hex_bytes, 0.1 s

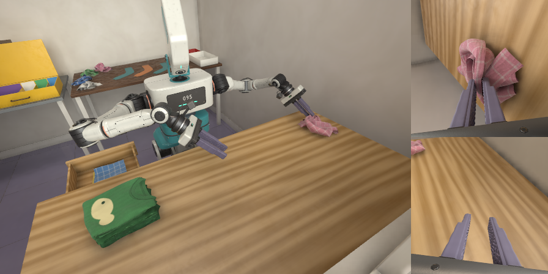R 36 479 566, 78 61 -10, -13 0 -99, 33. L 547 588 972, 62 62 -48, -49 79 37, 13. Base. Camera 1450, -3 59 81, 100 6 0

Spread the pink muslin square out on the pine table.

800800800800800800BE781D7827B4800800800F2C800800800
